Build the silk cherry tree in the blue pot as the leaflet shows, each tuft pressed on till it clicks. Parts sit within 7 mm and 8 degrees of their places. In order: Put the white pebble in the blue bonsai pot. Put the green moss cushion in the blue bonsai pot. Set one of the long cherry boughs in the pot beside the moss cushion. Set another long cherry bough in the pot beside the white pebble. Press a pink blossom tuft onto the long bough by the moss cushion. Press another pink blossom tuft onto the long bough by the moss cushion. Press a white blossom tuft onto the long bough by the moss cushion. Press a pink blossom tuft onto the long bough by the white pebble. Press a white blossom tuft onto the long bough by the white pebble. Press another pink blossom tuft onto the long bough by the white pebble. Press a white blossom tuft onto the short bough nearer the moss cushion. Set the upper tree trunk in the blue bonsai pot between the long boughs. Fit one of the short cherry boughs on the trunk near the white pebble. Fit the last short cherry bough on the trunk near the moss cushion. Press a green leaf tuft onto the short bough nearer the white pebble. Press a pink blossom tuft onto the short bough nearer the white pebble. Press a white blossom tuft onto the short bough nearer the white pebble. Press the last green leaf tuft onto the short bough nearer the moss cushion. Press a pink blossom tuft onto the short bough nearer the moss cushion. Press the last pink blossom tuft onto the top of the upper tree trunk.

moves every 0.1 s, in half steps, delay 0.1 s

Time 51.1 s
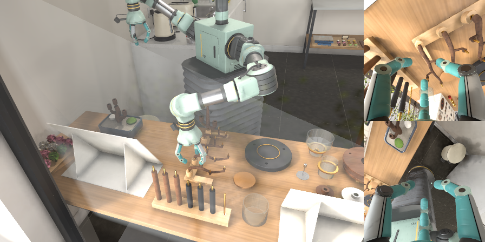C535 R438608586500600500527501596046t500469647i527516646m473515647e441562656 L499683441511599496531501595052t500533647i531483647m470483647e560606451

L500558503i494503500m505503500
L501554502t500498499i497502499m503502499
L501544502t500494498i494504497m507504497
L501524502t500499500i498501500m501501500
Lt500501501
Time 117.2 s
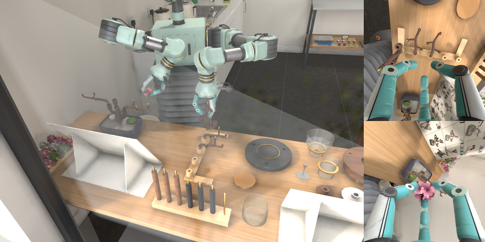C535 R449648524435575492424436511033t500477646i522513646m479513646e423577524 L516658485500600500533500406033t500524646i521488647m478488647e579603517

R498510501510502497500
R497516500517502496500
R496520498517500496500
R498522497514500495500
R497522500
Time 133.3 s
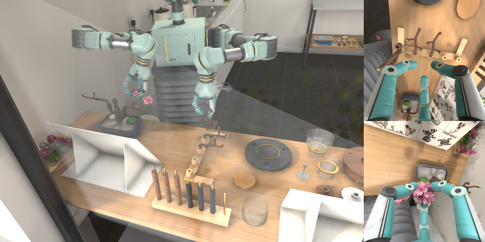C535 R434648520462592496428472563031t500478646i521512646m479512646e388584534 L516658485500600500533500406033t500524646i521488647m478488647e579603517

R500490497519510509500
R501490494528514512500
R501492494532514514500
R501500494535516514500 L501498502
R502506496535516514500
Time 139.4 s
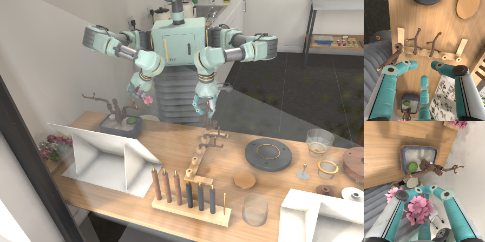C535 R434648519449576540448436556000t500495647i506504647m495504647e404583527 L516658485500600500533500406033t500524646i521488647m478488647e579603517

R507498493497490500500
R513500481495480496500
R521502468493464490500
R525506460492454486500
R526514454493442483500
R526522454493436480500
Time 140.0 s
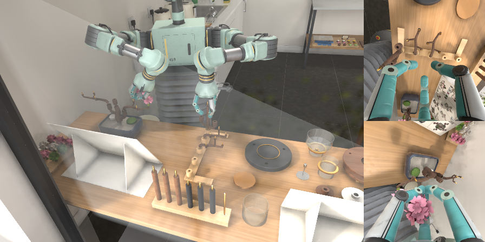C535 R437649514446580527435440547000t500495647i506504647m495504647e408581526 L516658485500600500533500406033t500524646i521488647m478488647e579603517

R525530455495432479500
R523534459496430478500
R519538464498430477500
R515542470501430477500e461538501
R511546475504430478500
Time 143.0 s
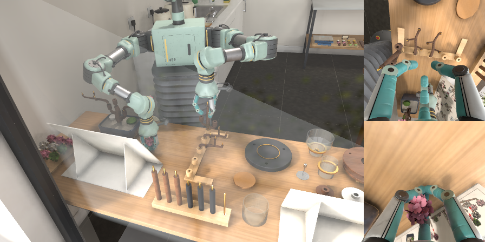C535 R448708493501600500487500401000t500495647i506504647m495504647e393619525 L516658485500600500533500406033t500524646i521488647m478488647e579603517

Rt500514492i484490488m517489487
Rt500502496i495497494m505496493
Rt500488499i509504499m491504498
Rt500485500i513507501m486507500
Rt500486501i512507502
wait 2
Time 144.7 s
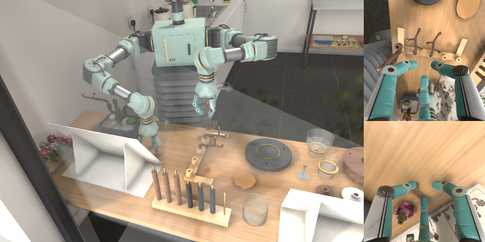C535 R448708493501600500487500401044t500469647i526515647m474515647e393619525 L516658485500600500533500406033t500524646i521488647m478488647e579603517

hold
hold
hold
R501480502501506502500t500506500i495497500m505497500
R500458503501512502500t500510500
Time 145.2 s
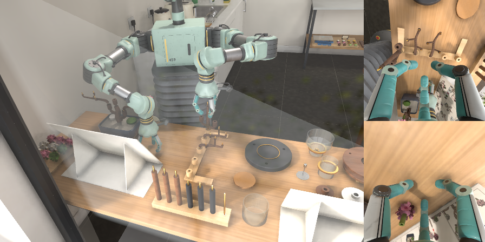C535 R448708493501600500487500401052t500466647i529517647m470517647e393619525 L516658485500600500533500406033t500524646i521488647m478488647e579603517

R495430503500522500500t500505500i495497500m505497500
R485416506500528500500t500505500i495497500m505497500
R462420512500534500500i496498499m504498499
R438438517500536500500t500508497i490494496m509495496
R420464523500532500500t500502499i496498499m503498499
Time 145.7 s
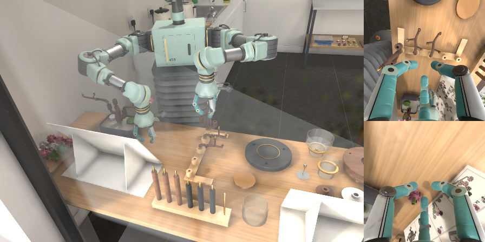C535 R444693494500600500468500405034t500476646i521513646m478513646e389610527 L516658485500600500533500406033t500524646i521488647m478488647e579603517

R417484522500528500500t500498501i501501501m499500501
R431498520500520500500t500497502i504502502
R452500515500514500500m498501501
R473500510500508500500
R485498506
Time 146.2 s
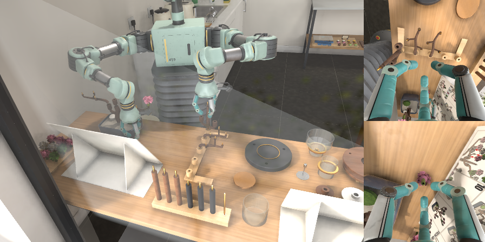C535 R429690497501600500451500413032t500476647i521512647m479512646e376608537 L515658485500600500533500406033t500524646i521488647m478488647e579603517

hold
hold
hold
R501498502
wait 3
R507510503
R511524502
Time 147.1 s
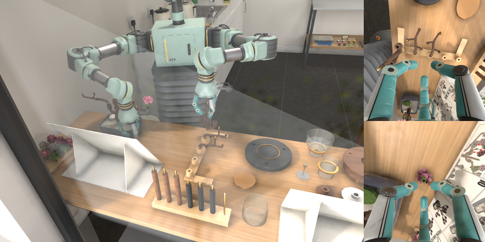C535 R428690498500600500450500413032t500476647i521512647m479512646e374608538 L516658485500600500533500406033t500524646i521488647m478488647e579603517

R514536502
R511540502
R507534503
R502526503
R500514503500500500500
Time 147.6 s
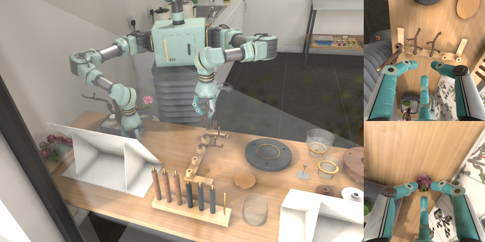C535 R430699498500600500450500413032t500476647i521512647m479512646e376613536 L516658485500600500533500406033t500524646i521488647m478488647e579603517

R500508503
R501502502
hold
hold
Rt500505500i496498500m503498500
Rm504498500
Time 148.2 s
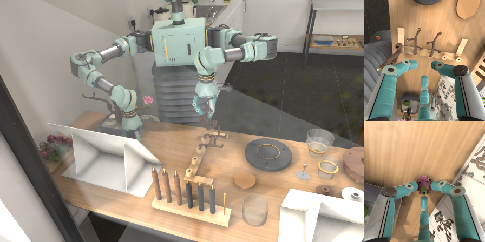C535 R430700498500600500450500413032t500476647i521512647m479512646e376614536 L516658485500600500533500406033t500524646i521488647m478488647e579603517

Rt500506500i495497500m504498500
Rt500506500i495497500m504498500
Rt500505500i495497500m504498500
Rt500506500i495497500m504498500
Rt500506500i495497500m504498500
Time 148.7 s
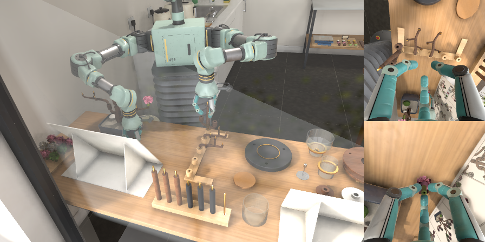C535 R430700498500600500450500413016t500485647i513508647m485509646e376614536 L516658485500600500533500406033t500524646i521488647m478488647e579603517

Rt500506500i495497500m504498500
Rt500506500i495497500m504498500
Rt500503498i496497497m503498498
Rt500506496i492495494m508495495
Rt500506495i491495493m509494494
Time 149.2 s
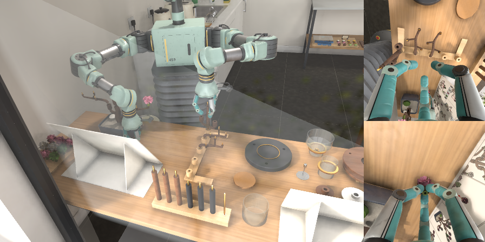C535 R430700498500600500450500413008t500490648i510506648m487508647e376614536 L516658485500600500533500406033t500524646i521488647m478488647e579603517

Ri492496495m509495495
Rt500506497m508496496
Ri493496497
hold
hold
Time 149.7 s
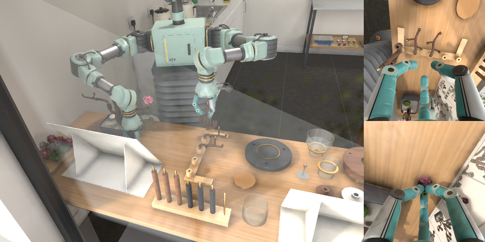C535 R430700498500600500450500413007t500490646i509506646m487506646e376614536 L516658485500600500533500406033t500524646i521488647m478488647e579603517

R501480502t500508496i491495495m511495494 L504492502500500507500t500507500i506496500m494497500
R501460502i491494494 L507486503502500513500
R501438502m512495494 L511478502502500523500
R504428502 L516472501502498530500
R507430503500500493500i491495495 L518466502504498536500
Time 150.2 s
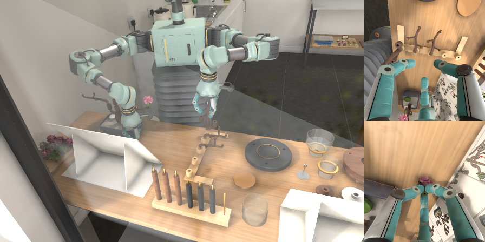C535 R430693498501600500450500413006t500491646i509505646m488507646e376609537 L516656485490600501533504406046t500531646i527484647m473485647e585605519

R508436501498500484500 L518464502504498539500
R510436503499500471500 L518462502503500542500
R512428503499500464500 L515462504504500544500
R517420503498500460500 L513462505504500544500
R520418503497500458500 L510462507504498544500
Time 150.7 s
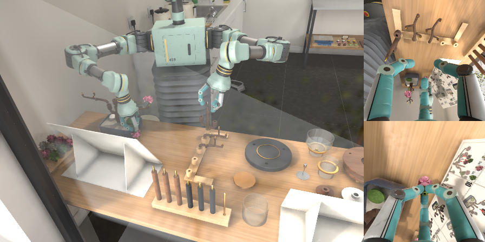C535 R432680498515599499451507413006t500491646i509505646m488507646e370606543 L519648485463593503531515406047t500531646i527484647m472485647e595611525

R522420504496500456500 L509464509504498544500
R525424504497500455500 L507466510504498544500
R530426503497500455500 L504466512504500544500
R534428503497500455500i490496495m511493494 L502466513504500544500
R538430502496500456500 L499468516505500545500
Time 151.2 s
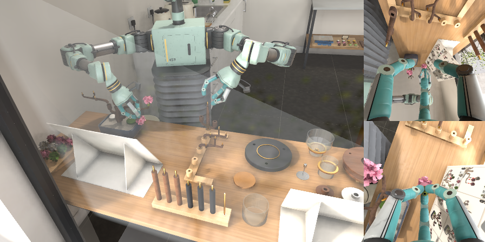C535 R438662498547588498456521413006t500491646i509505646m488507646e362608551 L520640487434575505524528407047t500531646i527484647m472485647e605620532

R541432503497500458500 L497468517505498545500
R547436503499500457500 L495470521504498544500
R552438504497500455500 L492470523504498544500
R555442505497500455500 L489472525503500545500
R561444506496500456500 L486472525503500545500
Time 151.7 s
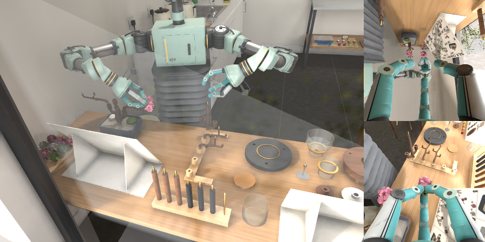C535 R449647499574568496465533412006t500491646i509506646m487506646e360613554 L518633491413548506514537408047t500531646i527484647m472485647e610630539

R567448504496500456500 L483472527504500544500
R572450505496500456500 L481474528504498544500
R578454506497500455500 L483476527505498541500
R583456507497500455500 L485478523504498536500
R585458505497500455500 L488482518503500528500
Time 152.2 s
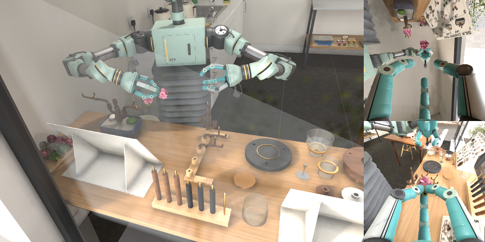C535 R465634499592539495478541412006t500491646i509506646m487506646e361621552 L514626496401516506501542409047t500531646i527484647m472485647e611643545

R585460505497500458500e536558467 L490486514502500520500
R575464505496502461500t499508496i492495496m512495494e540552466 L493490510502500513500
R565470505497502468500e538548470 L496492508501500509500
R547476503497500475500
R534482503499500481500
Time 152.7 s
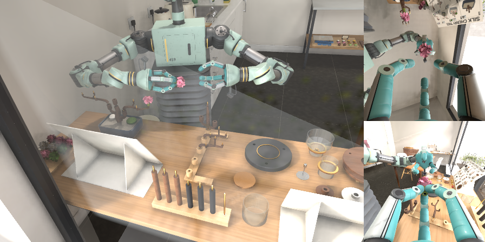C535 R483625500599509494491545411006t500491646i509505646m488507646e369633545 L512623499400500506495543410047t500531646i527484647m472485647e610649548

R520488503499500488500
R512494503
Rt499507496i491496495m512493493
R502496503499500498500
hold
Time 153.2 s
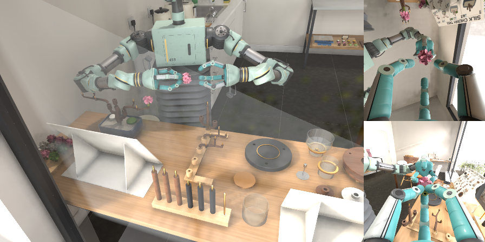C535 R488623500600500494495545411006t500491646i509505646m488507646e373638543 L512623499400499506494543410047t500531646i527484647m472485647e610649548

hold
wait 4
L498498504
L495498503
hold
hold
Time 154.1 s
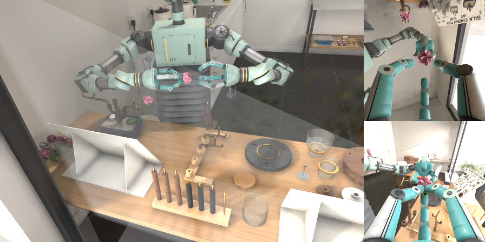C535 R488623500600500494495545411006t500491646i509505646m488507646e373638543 L512623499400500506494543410047t500531646i527484647m472485647e610650548

hold
L481498504
L462500505
L443500506
L439498507
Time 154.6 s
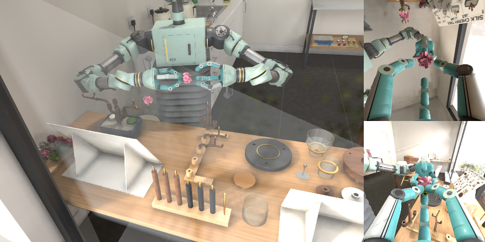C535 R488623500600500494495545411006t500491646i509505646m488507646e373638543 L508623499400500506494543410047t500531646i527484647m472485647e609650546

L443496506
L455498505
L471498504
R500498503 L483498504
hold
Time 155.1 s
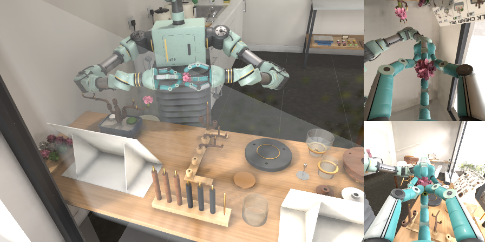C535 R488623500600499494495545411006t500491646i509505646m488507646e373638543 L497623500400500506494543410047t500531646i527484647m472485647e603651541

hold
hold
Lt500496500i496503500m504502500
Rt499507497 Li495503500m505502500
Lt500496500i495503500m505502500
Lt500496500i495503500m505502500
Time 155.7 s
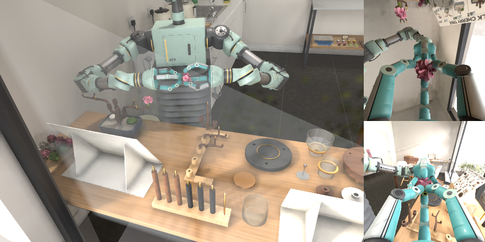C535 R488623500600499494495545411006t500491646i509505646m488507646e373638543 L497623500400500506494543410039t500528646i523487647m476486647e603651541

Lt500501500i495503500m505503500
Lt500499500i498501499m502502499
Lt500495498i494503497m506504497
Lt500492498i493504497m507504497
Lt500493498
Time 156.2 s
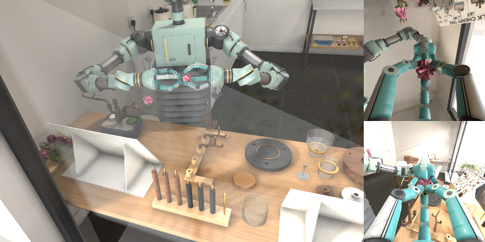C535 R488623500600499494495545411006t500491646i509505646m488507646e373638543 L497623500400500506494543410035t500527647i521488647m478488647e603651541

hold
Lm507504497
hold
Rt499507496i492497496
Rt499507496
Rt499505497i494498497m509495495
Rt500502499i498499499m503498498
Rt500499500i501500500m499500500
Rt500498500i502501500m498501500
Rt500497500i503502500m498502500
Rt500496500i504502500m497502500
Rt500488500i510506500m491506500
Rt500489500m493504500
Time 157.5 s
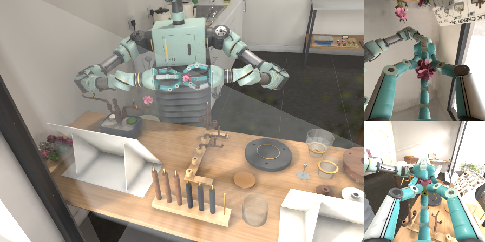C535 R488623500600499494495545411014t500487646i512507646m485509646e373638543 L497623500400500506494543410035t500527647i521488647m478487647e603651541

Rm496502500
hold
hold
hold
R498498504
R486498505
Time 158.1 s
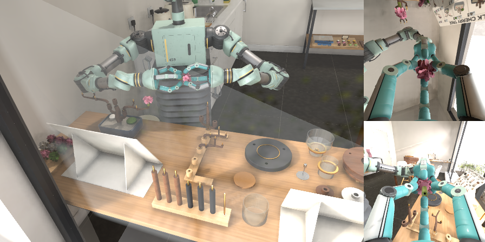C535 R488623500600499494495545411033t500476646i521512646m479512646e373638543 L497623500400500506494543410035t500527647i521488647m478487647e603651541

R472498505
R455496505
R444496508
R439496507
R441498508
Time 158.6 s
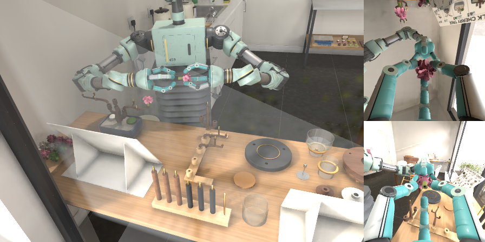C535 R479623501600500494495545411033t500476646i521512646m479512646e369639548 L497623500400500506494543410035t500527647i521488647m478487647e603651541

R450498506
R464498504 Li494504497m506505497
R480498502
hold
R500498503
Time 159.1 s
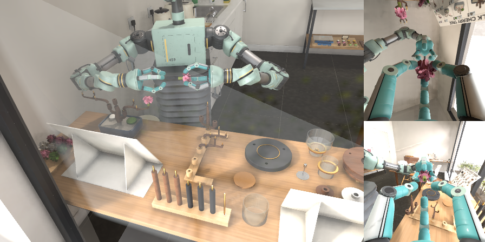C535 R470623501600499494495545411033t500476646i521512646m479512646e364640554 L497623500400500506495543410035t500527647i521488646m478488646e603651541

hold
hold
R498494504502502506500 L502496503498500494500t500489496i489507495m511507495
R493490505505504511500 L507494503498500487500t500484493i482511491m519512491
R488482504510508520500 L514490502498500477500t500482492i480512489m521513489
R485478503511510526500e479424505 L518490502498500470500
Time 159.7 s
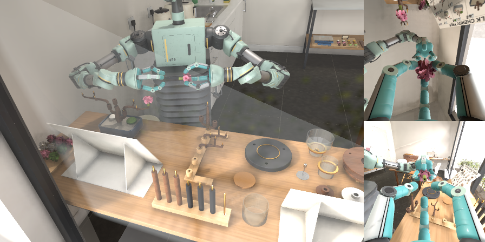C535 R470622501600504493492546412033t500476646i521512646m479512646e363638554 L497623500400504506496543410034t500526646i520489646m478488646e604649540

R482474506513512532500e482408503 L520490500498500462500
R480472507516512536500e485402503 L522490499497500458500
R479472505517514537500e490404503 L523490498496500456500
R477472506517514537500 L522490496496500456500
R479470508515514538500 L519490496496500456500
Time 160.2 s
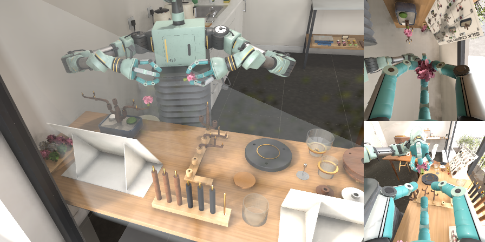C535 R465618502594530486471551419033t500476646i521512646m479512646e359618556 L502623499406534506509541409033t500526646i520489646m478488646e607633537

R481474511516514540500 L518498497497500455500
R481472511518516539500 L515500497497500455500
R482472513518516539500 L514500492497500455500
R482474516518514539500 L511504492496500454500
R481474518516514540500 L507506490495500455500
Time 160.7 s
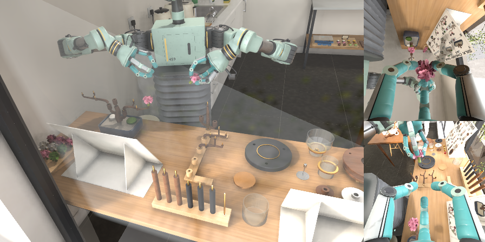C535 R460613504579559481447549430033t500476646i521512646m479512646e360600556 L506623498423564505522534408033t500526646i520489646m479488646e605616532

R482476523517514537500 L503512488495500455500
R481476526517514537500e532426497 L500518483496500456500
R483478527517514537500e536424499 L496526478497500455500
R482478530516514540500e539426499 L493532476497500455500
R484478533516514540500e540430498 L489534474495500455500
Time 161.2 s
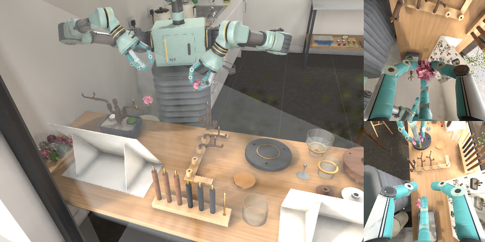C535 R455609508556581483427538443033t500476646i521512646m479512646e366583556 L508629493450587504532522408033t500526646i520489646m479488646e595603526

R485480538516514540500e540432498 L487538472495498455500
R485480540517514537500e543434501 L486540470496500456500
R483482542517514537500 L487538472497500458500
R484484543518514539500 L488534477496500461500
R486484542517514537500 L490528480496500464500i482512490m520514489
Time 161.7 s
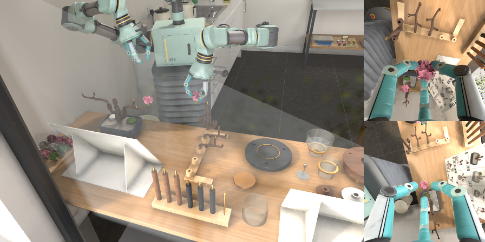C535 R450606517527596490413520456033t500476646i521512646m479512646e374568557 L506638486482598502537508407033t500526646i520489646m479488646e579593519

R488484538514514534500 L494522485497500472500
R489486533514512530500 L495516489497500482500
R491490526510508525500 L497508495497500490500
R496492518507506517500
R498494511504502509500 L501498502
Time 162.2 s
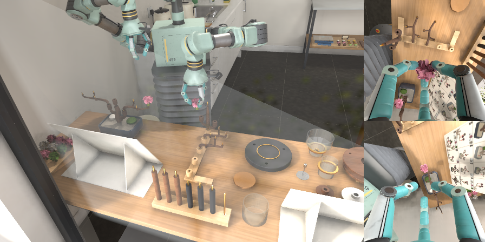C535 R446603524503600499406502465033t500476646i521512646m479512646e383557559 L505643483499600500538500407033t500526646i520489646m479488646e568588516

hold
hold
hold
B500500499
B500500495
B500500486
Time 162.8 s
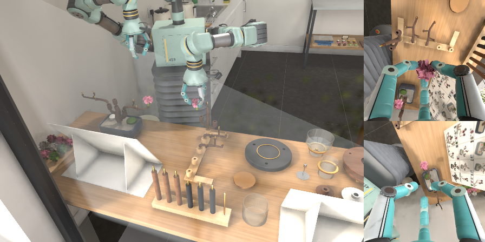C535 R445603525500600500406500466033t500476646i521512646m479512646e385555559 L504643483500600500537500407033t500526646i520489646m479488646e567588516

B500500475
B499501465
B499501456
R501498504 B499501447
B500501438
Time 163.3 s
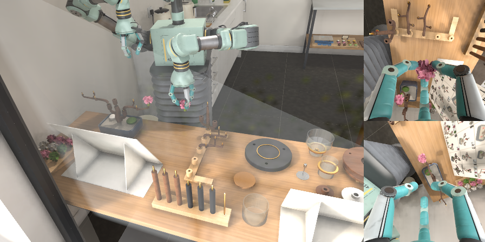C535 R436603531500600500403500477033t500476646i521512646m479512646e381555570 L490643482500600500526500404033t500526646i520489646m479488646e558588509

B499501431
B499501426
B499501422
Lt500482492i482511491m519515489 B499502418
B499502416
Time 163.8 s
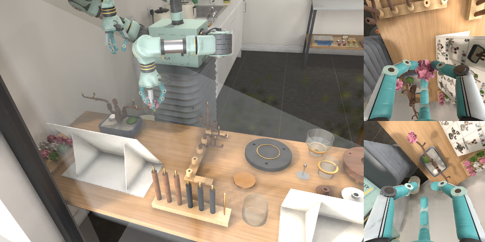C535 R417603548500600500400500503033t500476646i521512646m479512646e374555598 L456643487500600500500500400033t500526646i520489646m479488646e530588496

B499502416
B499501417
B499501419
B499501423
B499501428
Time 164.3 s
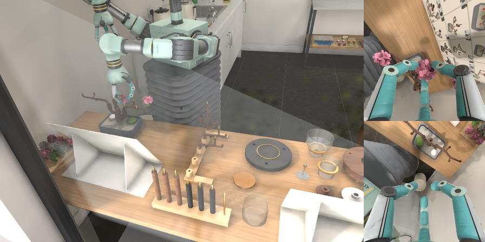C535 R402603573500600500405501532033t500476646i521512646m479512646e375555634 L421643503500600500471500404033t500526646i520489646m478488646e494588490

B500501434
B500501441
Li483512492m520514489 B499501450
B499501459
B500501468
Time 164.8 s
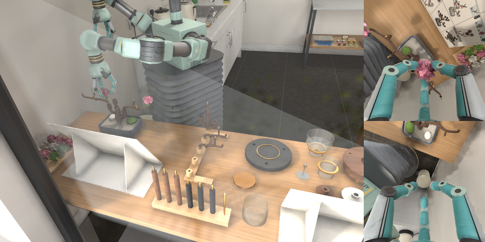C535 R395603593500600500415501552033t500476646i521512646m479512646e384555660 L400643520500600500451500413033t500526646i520489646m478488646e466588492

B500500479
B500500490
hold
hold
L519496496500504500500
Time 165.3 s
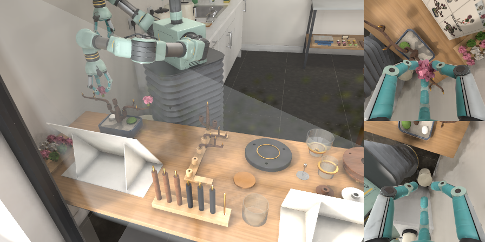C535 R395603598500600500417501556033t500476646i521512646m479512646e387555667 L395643525500600500446500416033t500526646i520489646m478488646e458588494

L536496496498510501500
L560494494500518503500
L577496491500526503500
L595496489500536503500
L607498488498542504500
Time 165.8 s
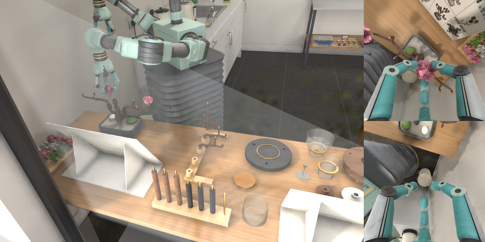C535 R395603598500600500417501556033t500476646i521512646m479512646e387555667 L406642524498600499437498423033t500526646i520489646m478488646e466588489

L611502487498544504500
L607506488498542501500
L591512489498536501500
L570516492498526501500
L548518495500518500500
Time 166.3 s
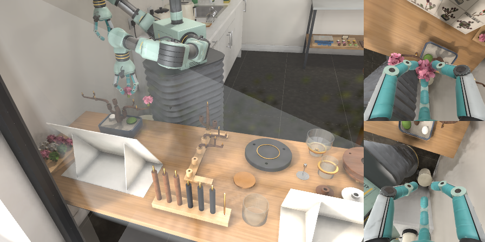C535 R395603597500600500417500556033t500476646i521512646m479512646e387555667 L430645521495600499415495448033t500526646i520489646m478488646e488590478

L529516499500512500500
L514512500
L506508501
hold
hold
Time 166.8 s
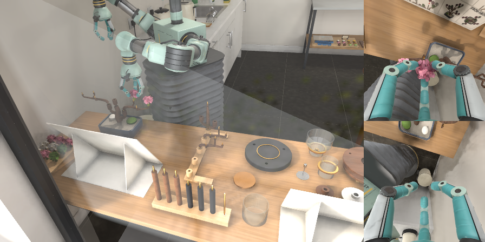C535 R395603597500600500417500556033t500476646i521512646m479512646e387555667 L433648521494600499412495453033t500526646i520489646m478488646e491591477

hold
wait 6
L503510500502500499500
L504524502503500500500
L504532502503498500500
L504530502t499482492i484512491m520515489
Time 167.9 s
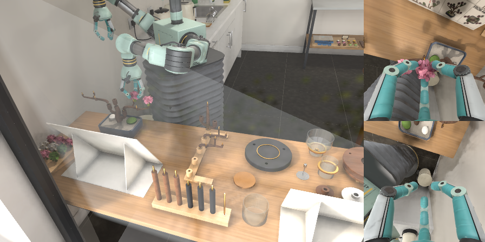C535 R395603598500600500417500556033t500476646i521512646m479512646e387555667 L434651521495600500412496452033t500526646i520489646m478488646e491593476

L501526502
L501522502
L501518502
L501514502
L501508502
